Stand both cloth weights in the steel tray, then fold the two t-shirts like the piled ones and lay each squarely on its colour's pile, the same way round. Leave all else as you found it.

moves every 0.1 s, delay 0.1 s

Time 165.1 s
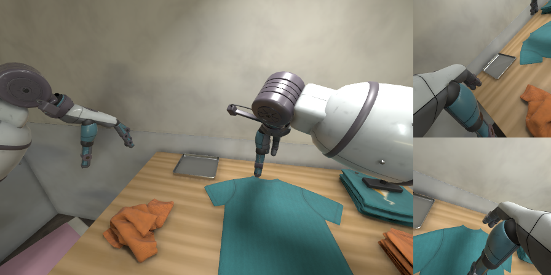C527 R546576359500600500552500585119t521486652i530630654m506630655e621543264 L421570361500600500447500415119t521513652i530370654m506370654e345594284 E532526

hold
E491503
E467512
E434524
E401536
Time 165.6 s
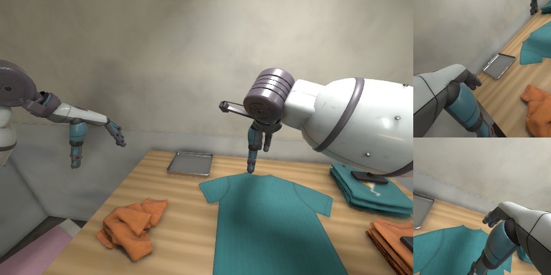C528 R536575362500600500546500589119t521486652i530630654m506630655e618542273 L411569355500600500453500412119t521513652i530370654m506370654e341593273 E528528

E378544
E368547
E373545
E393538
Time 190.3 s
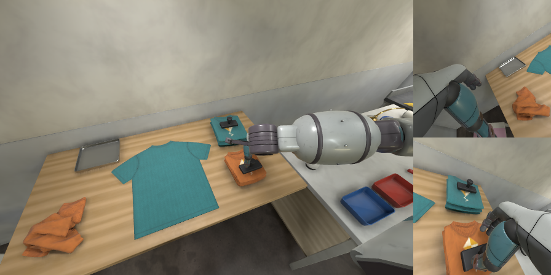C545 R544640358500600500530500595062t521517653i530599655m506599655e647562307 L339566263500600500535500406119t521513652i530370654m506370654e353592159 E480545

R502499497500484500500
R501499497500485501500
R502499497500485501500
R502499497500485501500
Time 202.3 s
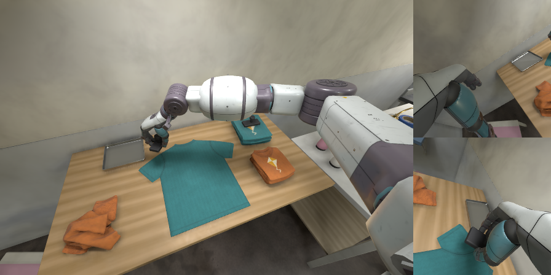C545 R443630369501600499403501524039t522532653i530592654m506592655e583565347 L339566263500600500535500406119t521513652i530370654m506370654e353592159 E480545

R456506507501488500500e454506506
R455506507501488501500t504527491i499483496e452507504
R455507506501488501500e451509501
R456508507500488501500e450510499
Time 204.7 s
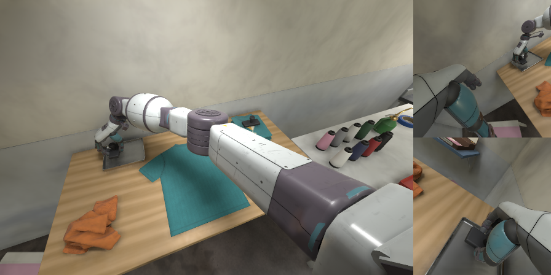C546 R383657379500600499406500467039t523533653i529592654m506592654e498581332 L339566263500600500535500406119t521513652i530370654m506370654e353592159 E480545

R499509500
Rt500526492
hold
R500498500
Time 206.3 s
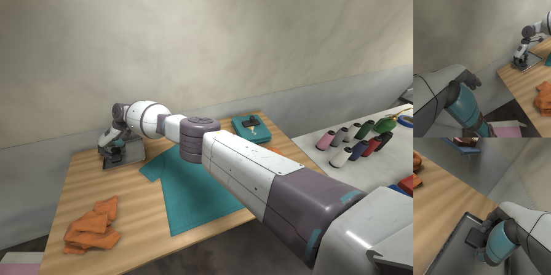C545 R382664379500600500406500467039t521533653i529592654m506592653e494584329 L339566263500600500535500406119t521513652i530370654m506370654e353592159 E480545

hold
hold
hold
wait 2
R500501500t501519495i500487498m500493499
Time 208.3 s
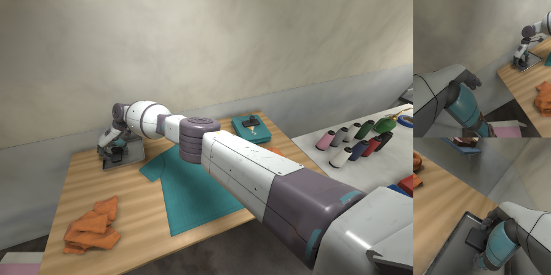C545 R382664379500600500406500467061t521520653i530603654m506599654e494584329 L339566263500600500535500406119t521513652i530370654m506370654e353592159 E480545

R500494500i500495500
R500486500t501504500i500499500e508490509
R501477501t501509500i500496500m500498500e511485512
R502472501t500499500i500498500m500500501e512485512
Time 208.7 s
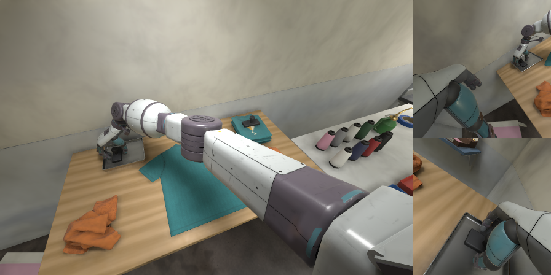C545 R382660379500600500406500467055t521522653i530598654m506596654e497580332 L339566263500600500535500406119t521513652i530370654m506370654e353592159 E480545

R501470500i500499500m500500501e511487511
R501471500m500501500e510488510
R500478500e507490507
R500486501
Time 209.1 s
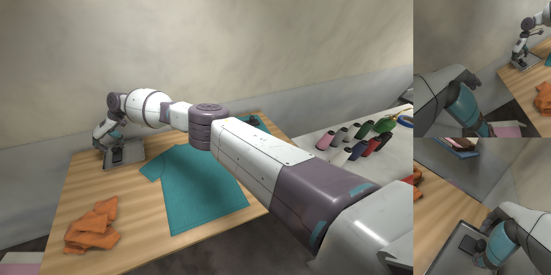C545 R382649379500600500406500467055t521520653i530596654m506596655e501576336 L339566263500600500535500406119t521513652i530370654m506370654e353592159 E480545

R500493500
hold
hold
hold
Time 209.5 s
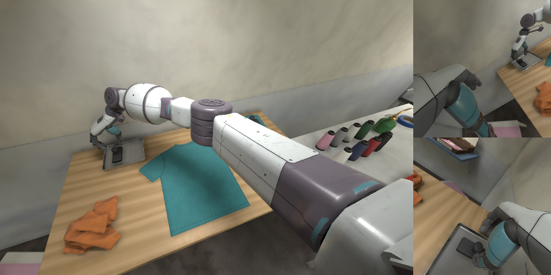C545 R383645379500600500406500467056t521520653i530596654m506597655e502574337 L339566263500600500535500406119t521513652i530370654m506370654e353592159 E480545

R511497502500502500500t500497500i500504500m500503500
R523492504500506500500t500496500m500504500
R537487506500509500500
R545485506500511500500e564492523
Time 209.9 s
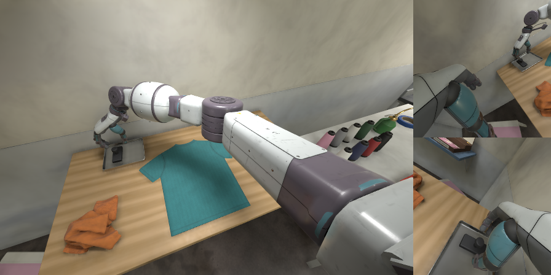C545 R389642380500600500404501473062t521517653i530599654m506600655e510574340 L339566263500600500535500406119t521513652i530370654m506370654e353592159 E480545

R549484507499512501500e566488521
R548484506499512501500
R548485507499512500500
R548486508499512499500
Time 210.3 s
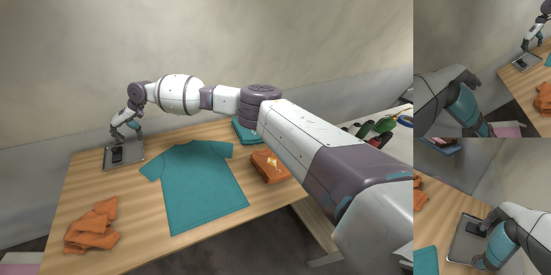C545 R412635383500600501400500493064t521516653i530600654m506600655e544569350 L339566263500600500535500406119t521513652i530370654m506370654e353592159 E480545

R548486509499513500500e552486504
R548487509499513500500e551485502
R549489510500512500500e549487499
R548492510500512499500e547490497
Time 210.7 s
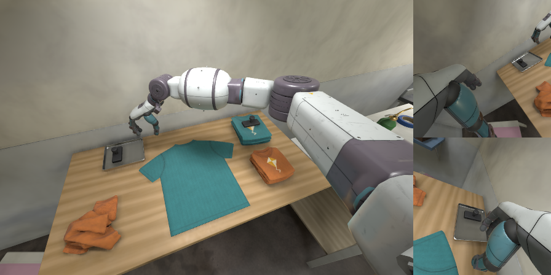C545 R433630388500600500401500512064t521516653i530600654m506600655e567563351 L339566263500600500535500406119t521513652i530370654m506370654e353592159 E480545

R548491511500512500500e545490495
R549496511499512500500e544493492
R549496514499513500500e542493490
R548498514499513499500e539494490
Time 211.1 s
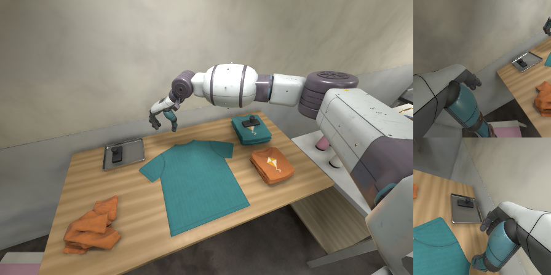C545 R454627393499600500405499531064t521516653i530600654m506600655e586560348 L339566263500600500535500406119t521513652i530370654m506370654e353592159 E480545

R548500514500513499500e537495489
R548500515500514500500e537495487
R548498515500514500500
R548501514500514499500
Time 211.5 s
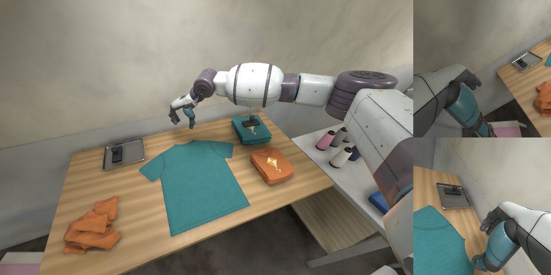C545 R473626399499600500412499548064t521516653i530600654m506600655e599558344 L339566263500600500535500406119t521513652i530370654m506370654e353592159 E480545

R548500515500514499500
R548500515500514500500e530495484
R548501515500513500500e529494484
R548500515500513499500e527495484
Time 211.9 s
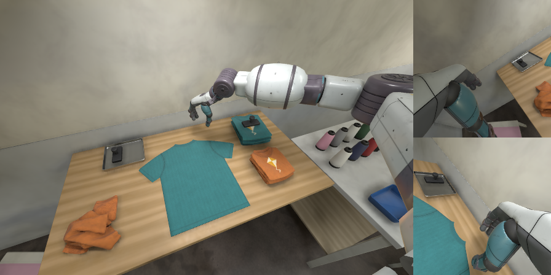C545 R496626406499600500426499567064t521516653i530600654m506600655e617556335 L339566263500600500535500406119t521513652i530370654m506370654e353592159 E480545

R548501515500514499500e525497484
R547499516500514500500e524496483
R548501515500514500500e522497484
R548500516500513499500e521496484
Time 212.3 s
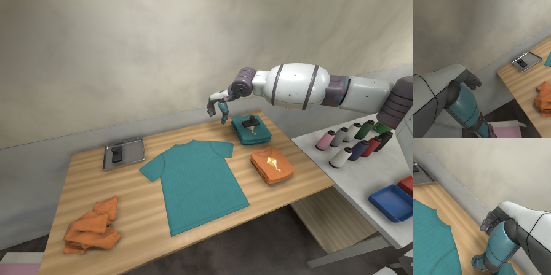C545 R517626413499600500441500581064t521516653i530600654m506600655e627554328 L339566263500600500535500406119t521513652i530370654m506370654e353592159 E480545

R548500516500513499500e519497485
R547499517500514500500e518495485
R548501516500514500500
R547499516501513499500
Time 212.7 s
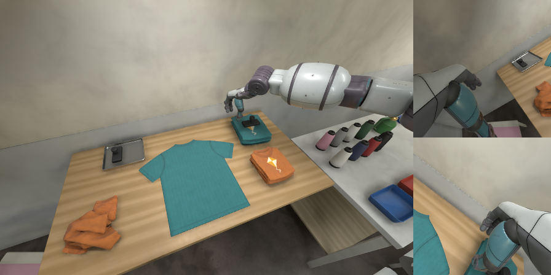C545 R538626420499600500459500591064t521516653i530600654m506600655e635553321 L339566263500600500535500406119t521513652i530370654m506370654e353592159 E480545

R542500515500512499500
R536500513500510499500
R528500510500508499500
R521500508501506500500
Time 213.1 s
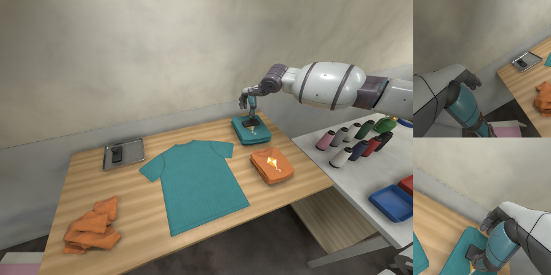C545 R553626425500600499472500596064t521516653i530600654m506600655e639553318 L339566263500600500535500406119t521513652i530370654m506370654e353592159 E480545

R511500505
R503501501500501500500
hold
hold
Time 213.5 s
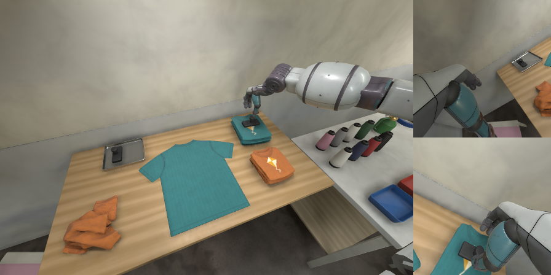C545 R557627427499600500477500597064t521516653i530600654m506600655e640553317 L339566263500600500535500406119t521513652i530370654m506370654e353592159 E480545

hold
hold
R502504501
R505510503
R507517504500499500500e499501501
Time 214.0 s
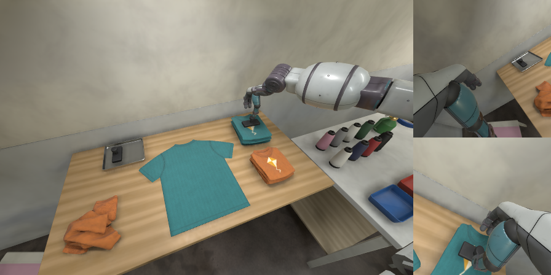C545 R557627427500600500477500597064t521516653i530600654m506600655e640553317 L339566263500600500535500406119t521513652i530370654m506370654e353592159 E480545

R508521505500498500500
R506522504
R504524502500499500500
R503524501
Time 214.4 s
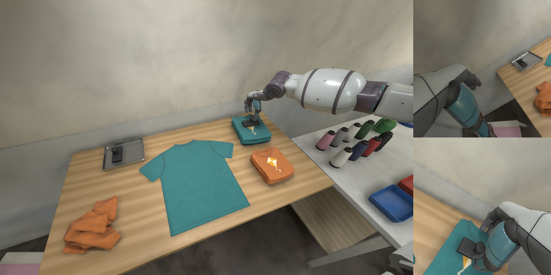C545 R560636429500600500475500597064t521516653i530600654m506600655e639554317 L339566263500600500535500406119t521513652i530370654m506370654e353592159 E480545

R501523500
R500518500
R500512500
R500505500
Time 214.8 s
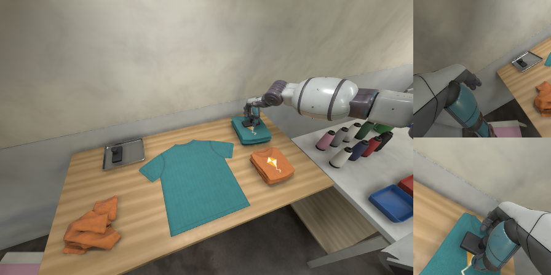C545 R561646429500600500474500597064t521516653i530600654m506600655e638558318 L339566263500600500535500406119t521513652i530370654m506370654e353592159 E480545

hold
hold
hold
R500503500
R500505500
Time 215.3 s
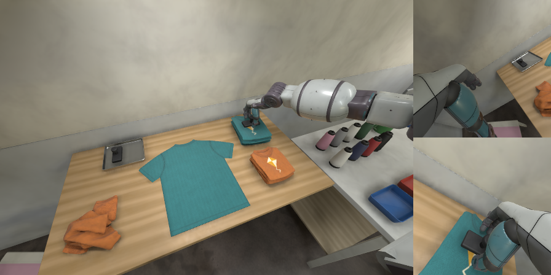C545 R561646429500600500474500597064t521516653i530600654m506600655e638558318 L339566263500600500535500406119t521513652i530370654m506370654e353592159 E480545

R500506500
R500505500
R500505500
R500504500
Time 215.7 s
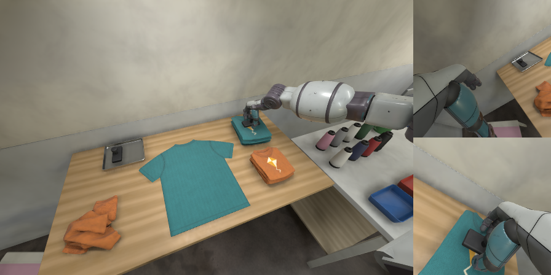C545 R561649429500600500474500597064t521516653i530600654m506600654e637559319 L339566263500600500535500406119t521513652i530370654m506370654e353592159 E480545

R500499500
hold
hold
hold
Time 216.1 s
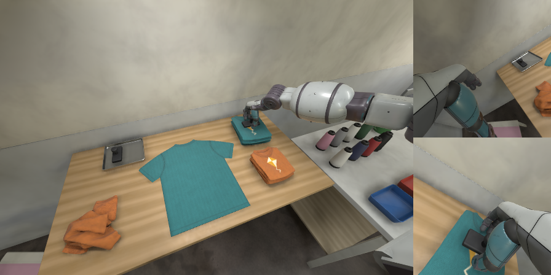C545 R561649429500600500474500597064t521516653i530600654m506600654e637559318 L339566263500600500535500406119t521513652i530370654m506370654e353592159 E480545

hold
hold
Rt500505500i500497500m500497500
Rt500506500i500495500m500495500
Rt500506500m500495500
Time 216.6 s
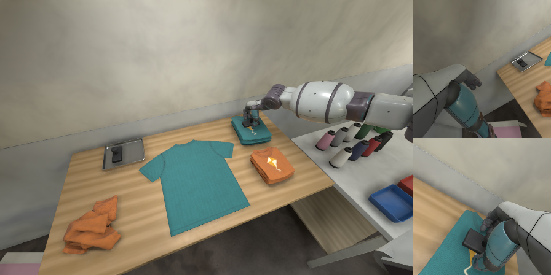C545 R561649429500600500474500597060t521518653i530599654m506599654e637559318 L339566263500600500535500406119t521513652i530370654m506370654e353592159 E480545

Rt500504500i500495500m500495500
Rt500503500i500495500m500495500
Rt500503500i500495500m500495500
Rt500503500i500496500m500495500
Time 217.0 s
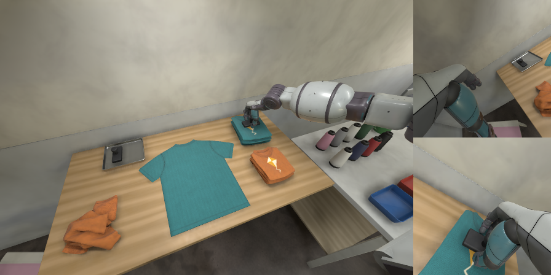C545 R561649429500600500474500597049t521523653i530592654m506592654e637559318 L339566263500600500535500406119t521513652i530370654m506370654e353592159 E480545

Rt500499500i500496500m500495500
Ri500496500m500495500
Ri500496500m500495500
Ri500496500m500501500
Rt500501500i500501500m500499500
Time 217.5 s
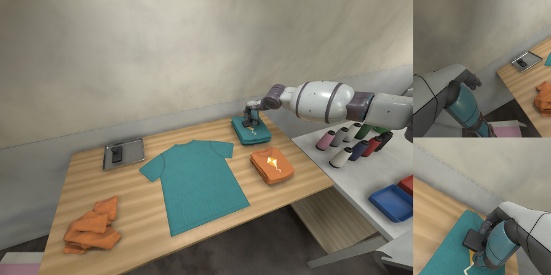C545 R561649429500600500474500597044t521522653i530586655m506587655e637559318 L339566263500600500535500406119t521513652i530370654m506370654e353592159 E480545

Rt501511499i500495499m500496499
Rt502522496i500488497m500492498
Rt503529493i500482495m500490496
hold
Rt502528493i499482495m500488496
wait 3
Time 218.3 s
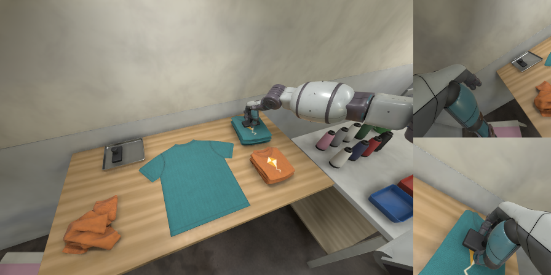C545 R561649429500600500474500597039t521526653i529585654m505585654e637559318 L339566263500600500535500406119t521513652i530370654m506370654e353592159 E480545

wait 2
R500495500
R500489500
R499482500
R498477499
